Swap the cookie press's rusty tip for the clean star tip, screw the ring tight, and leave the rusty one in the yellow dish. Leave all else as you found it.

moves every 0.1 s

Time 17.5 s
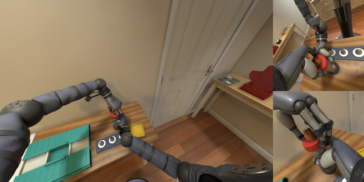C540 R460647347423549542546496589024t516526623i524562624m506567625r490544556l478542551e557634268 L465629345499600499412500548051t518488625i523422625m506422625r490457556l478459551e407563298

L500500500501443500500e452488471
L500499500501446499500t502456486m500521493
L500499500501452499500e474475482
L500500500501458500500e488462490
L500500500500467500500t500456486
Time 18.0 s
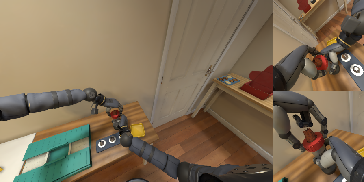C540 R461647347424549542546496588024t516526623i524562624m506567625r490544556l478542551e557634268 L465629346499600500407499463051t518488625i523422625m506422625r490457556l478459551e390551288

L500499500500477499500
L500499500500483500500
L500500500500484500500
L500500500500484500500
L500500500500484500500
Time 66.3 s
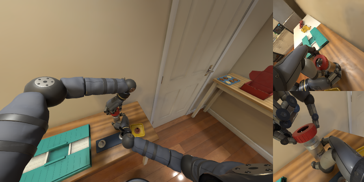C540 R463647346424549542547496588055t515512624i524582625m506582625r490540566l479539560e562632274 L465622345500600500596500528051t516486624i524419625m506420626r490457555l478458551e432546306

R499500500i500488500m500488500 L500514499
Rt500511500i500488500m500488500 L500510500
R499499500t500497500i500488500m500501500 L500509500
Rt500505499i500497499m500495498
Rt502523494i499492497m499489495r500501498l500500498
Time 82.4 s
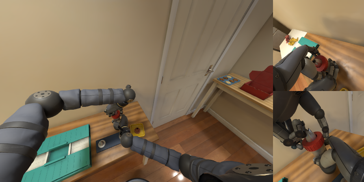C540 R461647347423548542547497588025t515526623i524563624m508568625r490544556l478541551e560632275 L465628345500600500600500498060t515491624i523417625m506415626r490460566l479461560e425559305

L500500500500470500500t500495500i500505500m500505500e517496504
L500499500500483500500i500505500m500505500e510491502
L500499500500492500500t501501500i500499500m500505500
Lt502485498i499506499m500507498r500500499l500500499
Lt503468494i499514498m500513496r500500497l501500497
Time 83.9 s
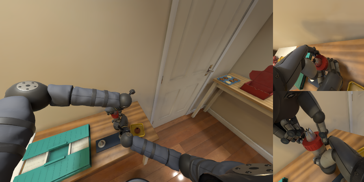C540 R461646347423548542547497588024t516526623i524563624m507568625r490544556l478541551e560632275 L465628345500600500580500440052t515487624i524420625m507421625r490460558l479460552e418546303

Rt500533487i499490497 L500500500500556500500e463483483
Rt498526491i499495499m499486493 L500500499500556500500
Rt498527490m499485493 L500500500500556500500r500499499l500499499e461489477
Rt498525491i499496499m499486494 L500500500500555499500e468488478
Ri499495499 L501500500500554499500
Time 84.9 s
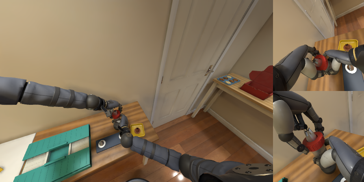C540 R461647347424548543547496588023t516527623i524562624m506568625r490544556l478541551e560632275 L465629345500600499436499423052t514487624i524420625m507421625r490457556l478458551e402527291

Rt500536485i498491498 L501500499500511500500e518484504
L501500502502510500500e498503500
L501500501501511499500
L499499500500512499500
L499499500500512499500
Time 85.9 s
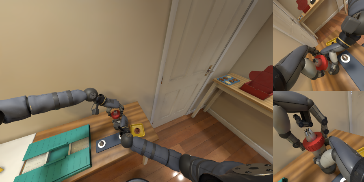C540 R461647347424548543547496588024t516526623i523563624m506568625r490544556l478541551e561632275 L465629345499600499403499476052t514487624i524421625m507421625r490457556l478458551e390557288

L500500500500550499500
Rt499536485 L501500499500555499500
L502500499500557499500e547506529
L502500499500557500500
L501500499500557500500e554495524
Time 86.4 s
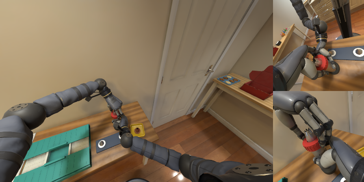C540 R461647347424549543547496588024t516526623i523563624m506568625r490544555l478541551e560632275 L465629345500600500425500567052t515487624i524421625m507421625r490457556l478458551e409566299

L500500499500555500500
L500499499500552501500t504460489i497521496m499519494e546492515
L500499499500541501500t502481497i499509499m499509498
L500499500500528501500t499500500i500499500m500499500
L499499500500511501500t499501500i501498500m501498500
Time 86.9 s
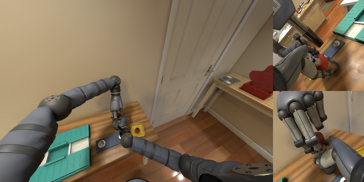C540 R461646347424548543547496588024t516526623i523563624m506568625r490544555l478541551e560632275 L465629345501600500496501600054t516489624i524420625m506421625r490457556l478458551e429564305

Rt498535485i499490497m500481491 L498500501500494501500t499502500i500497500m501497500
Rt497531488i499492498m500483492 L499500501501475501500t499502500i500496500m500496500
Rt495525492i500496499m499486494 L499500501501460501500t500508499i500492500m500492500r500501502l500501501e470501493
L499500500500451500500t500505500i500495500r500502506l501502505
Rt496525491 L499500500500446500500t500502500m500497500r500501504l500501504e450501482
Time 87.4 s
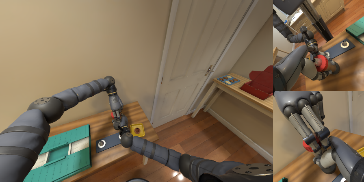C540 R461647347423548542547497588025t515526624i524563624m507568625r490544556l478541551e560632275 L465629345500600500450500586069t515496624i524412625m507412625r490458558l478460552e418565303

L499500499500444500500t500498500i499501500r500503504l501502504
L500498500500443500500t500498500r500502504l500501504e448496474
L500499500501443500500
L500499500501444500500t500499500l500499503e458485472
L501499499501450499500r500500502l501500502e470476479
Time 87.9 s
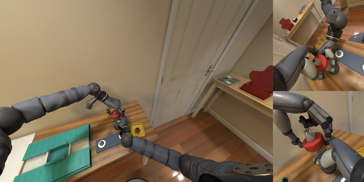C540 R461646347423548542547496588025t515526623i524563624m506568625r490544556l478541551e561632275 L465629345499600500401499511067t515494624i524413625m507412625r490461564l478461558e393562290

L501499499501460499500
Re500501500 L501500499501466500500r500499501e492470494
L501500500500469500500
L500499500500472500500
L500499499500474500500e502483500
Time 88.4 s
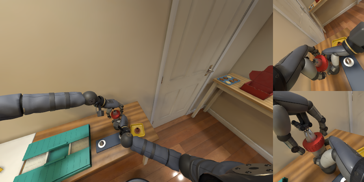C540 R461647347423548542547496588025t515526623i524563624m506568625r490544556l478541551e561632275 L465629345499600500416499445067t515494624i524413625m507412625r491460566l479461560e390546287

L501499498500475499500e496503497
L500500499500474499500e495515497
L500500501500470500500
Rt497527491i499495499 L500500501500463501500
Rt497526491 L501499501500458500500
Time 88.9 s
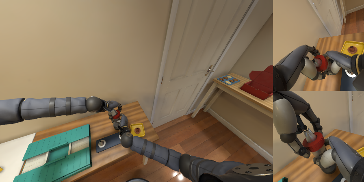C540 R461646347424549542547496588025t515526623i524563624m506568625r490544556l478541551e561632275 L465629345500600499460499408066t515494624i524413625m507412625r491460566l479461560e389552287

L501499501500452500500
L501500500500447500500e531515523
L501500500500444501500
L501500500500443501500e543513526
L501501500500443501500
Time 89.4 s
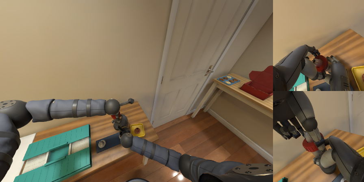C540 R461647347423548542547496588025t515526623i524563625m506568625r490544556l478541551e560632275 L465629345501600500552499415066t515494624i524413625m507412625r491460566l479461560e404561297

L500500500500444501500e542517518
L500501499499444501500e544505517
L500501498499445501500t500495500i500504500m500504500e541489515
L501499499499449501500t500494500i500505500m500505500e537485512
L501498500500456500500t500494500i500505500m500505500e530484509
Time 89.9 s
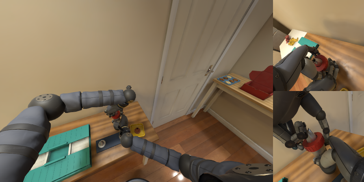C540 R461647347423548542547496588025t515526623i524563625m506568625r490544556l478541551e560632275 L465629345500600500599500489062t515491624i523415625m507414625r491460566l479461560e425561305

L500499500500470500500t500495500i500505500m500505500e519489505
L500500500500483500500t500501500i501500500m500505500e510494502
L500500499500492500500t501492500i500503500m499504499l500500499
Lt502475496i499511499m499511497r500500498l500500498
Lt503460490i498519497m499518495r500500497l500500497
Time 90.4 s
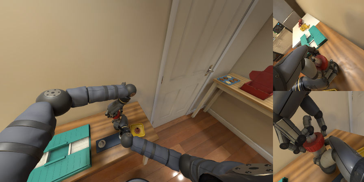C540 R461647347423548542547496588025t515526623i524563625m506568625r490544556l478541551e561632275 L465629345500600500596500529054t515487624i524419626m506418625r491460565l479461559e431558306

Rt497528490i499494498m499485493 Lt503458487i498521496m499520494l501500497
Rt498531488i498492497m499483492 Lt503457486i498523495m500523493r500500497
Rt499535486i498490497m499482491 Lr499500497l501499497
Rt500537485i498490497m499481491 L500500499500503500500
Rt499534486i499492497m499482491 L500500500500507500500r500500497l500500498
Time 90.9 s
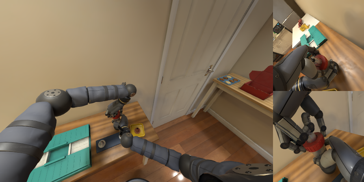C540 R461647347423548543547496588024t515526623i523562624m507568625r490544556l478541551e560632275 L465629345500600500596500527051t515485624i525420625m507419625r490460560l479460555e430558306

Rt497526491i499496499m499486494 L500500500500517500500l500500498
Rt497529490i499494499m499484493 L500500499500530500500r500499497l500500498e488486498
Rt497525491i499496499m499486493 L499500499500542500500
Rt497527490i499494498m499485493 L500500499500550500500
L500500499500554500500t504457486r500499499l500499499e471480491
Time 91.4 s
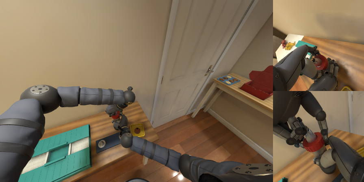C540 R461647347424548543547496588024t515526623i523563624m507568625r490544556l478541551e560632275 L465629345500600500595500468051t515486624i525420625m507419625r490459557l479460552e422551305

Rt497526491i500494499m499486494 L499500499500556500500
Rt497525491i500495499 L499500499500556500500e463481484
Rt497527490i499494499m499485493 L500500499500556500500r499499499l500499499
Rt497526491i499495499m499486494 L500500500500556500500e461487478
L500500500500556500500
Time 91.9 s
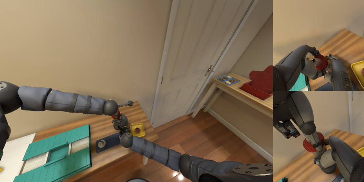C540 R461647347424548543547496588024t515526623i524563624m507568625r490544556l478541551e560632275 L465629345500600500532500405051t515486624i525420625m507419625r490458556l478459551e404542296

L499500499500555499500e470487478
L499501499500554499500e484478484
L500501500500545499500
Rt498529489i499493498m498484493 L500500501500527499500
Rt499533487i498491497m498483492 L501500501500513499500
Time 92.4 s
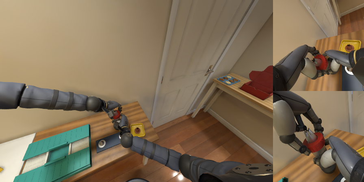C540 R461647347424548543547496588024t515526623i524563624m507568625r490544556l478541551e561632275 L465629344500600500442500418051t515486624i525420625m507419625r490458556l478459551e398532290

Rt499537484i498489496m498481490 L500500501500509500500
L500500500500508500500
Rt499536484i499490497 L500501499500508500500
L500501499500508499500e516486504
L500500501500507500500e509493502
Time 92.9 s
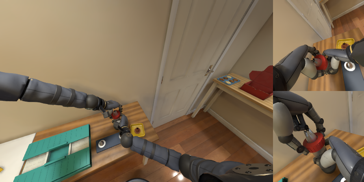C540 R461647347424548543547496588023t515526623i524562624m507568625r490544556l478541551e561632275 L465629344500600500431500427051t515485624i525420625m507419625r490458556l478459551e405524292

L499500502500507500500e496505500
L500500501500508500500e485514497
L500500500500509500500
L500500499501509499500
L500500499501508499500
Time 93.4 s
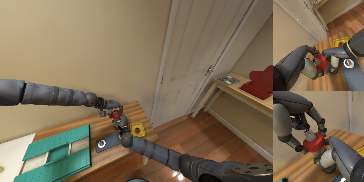C540 R461647347424549543547496588023t515526623i524562624m507568625r490544556l478541551e561632275 L465629344500600500421499439051t515486624i525420625m507419625r490458556l478459551e398532290

L500500500500508500500
L501500500500514500500
L501500500500524499500e480550492
L499500500500531499500
L498500500500536499500
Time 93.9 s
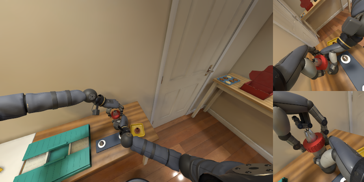C540 R461646347424549542547496588024t515526623i524562624m507568625r490544556l478541551e561632275 L465629344499600499405499469051t515486624i525420625m507419625r490458556l478459551e390551288

L500500501501545499500
L501500501501553499500e530523521
Rt499535485i498492498m499481491 L501500500500556499500
Rt499534486m499482491 L501500500500555500500
Rt499535485m498481491 L501500500500551500500e548503524
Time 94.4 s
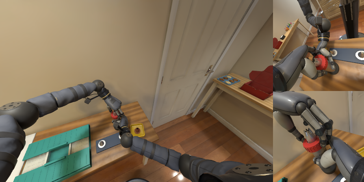C540 R461647347424549542547496588024t515526623i524562624m507567625r490544556l478541551e560632275 L465629345500600500412500548051t515486624i525420625m507419625r490458556l478459551e406563298

Rt499534486m498482491 L501500499500546500500
Rt498531488i499493498m499484492 L501500499500540500500
Rt499534486i499491497m499482491 L500500500500534501500
Rt499536485i499490497m498481491 L500500500500529501500m499522494r500499500e528496508
L499500500500525501500
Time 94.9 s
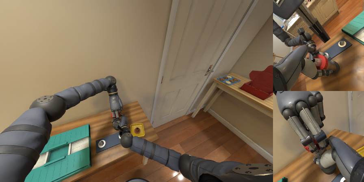C540 R461647347424549543547496588024t516526623i524562624m506567624r490544555l478541551e560632275 L465629345501600500472500596051t519486625i524420625m506420625r490458556l478459551e424563305

L499500500500521501500
L499500499500518501500t497456486m501519495
L499500499500514501500t494456486
L499500500500511501500
Lt491456485
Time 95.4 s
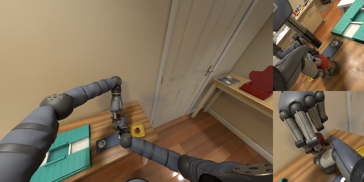C540 R461647347425549544548496588024t516526623i524562624m506568625r490544555l478541551e559632274 L465630345500600500498500600051t524486625i523420625m505422625r490457556l478459551e430563306

Lt490456485
Lt489456485
Rt497536484
Lt496471493i500515498m501512497
L499500499500500500500t498493500i500504500m500503500
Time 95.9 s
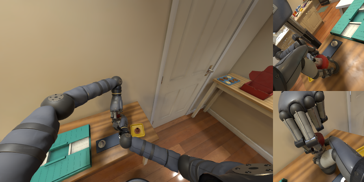C540 R461647347425549544549496587024t517526623i524562624m506568624r490543554l478541551e559632274 L465630345500600500500500600051t523486624i523420625m505421625r490457556l478459551e431563306

L499500499500499500500t500501500i500499500m500499500
L498500500500498501500t499502500i500498500m500497500
L499497501t499502500i500496500m500496500
Rt496531488i499493499m500483492 L500489500t499505500i500495500m500495500r500500501l500500501
Rt494524492i499497500m500486494 L500478500t495512500i501488500m501488500r500502504l500501503e494484499
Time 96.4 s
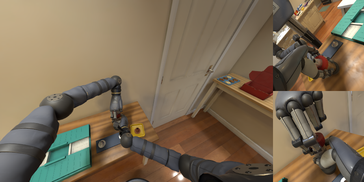C540 R461647347424549543547496588024t516527623i524563624m506568625r490544555l478542551e560632275 L465628345500600500497500600060t524491625i522415625m504417625r490457556l478459551e430562306

Ri499496499 L500466500t493509500i501492500m501491500r500501503l501503504e494479500
Rt494525491i499495498 L500460497t493504500i501497500m501495500r500502506l501502505e490477499
L499461486m501500500r500500504l501500503e480476495
L497467475r500500504l500500502
L496476467t499499500r500500502l500500502
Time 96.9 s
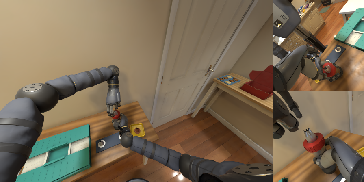C540 R461646347423548542547497588024t515526623i523563624m507568625r490544556l478542551e560632275 L464610341500600500498500600075t516499625i524408625m506409626r490459563l479461556e421550304

L496482466r500500502
L498488473r500500502l501500502
R501498501 L499492482
R504493506500501500500 Lr500501501
R508489513500503500500 Ll500500501
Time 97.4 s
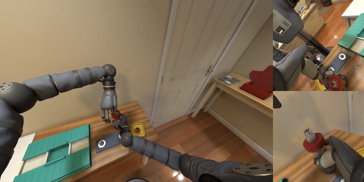C540 R462645348424549543547496588024t515526623i524563624m507568625r490544556l478542551e561632276 L463602328500600500497500600075t516498625i524408625m506409626r490459566l479461559e411546300

R514490523500505500500t496527490m499486493
R519495531500507500500t496529490i499494499m499485493e502494511 L500500499
R521498535500508500500t497532487i499492498m499483492e502493513
R522499535500508500500t498536485i499490497m499481491e501494513
R522499536500508499500t499536484m499481490e500495512
